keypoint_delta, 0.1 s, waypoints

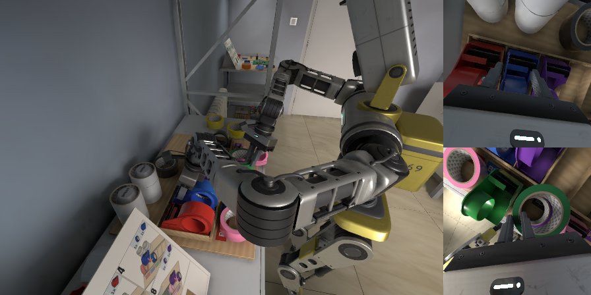R 111 480 564, -28 94 -20, -57 1 82, 17. L -123 512 461, -36 93 8, 17 -1 99, 60. Base. Camera 605, 0 59 80, 100 -1 0

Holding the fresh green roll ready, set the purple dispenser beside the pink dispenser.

R507461514489498511508498483 L510471512502500500500500500 B500500500
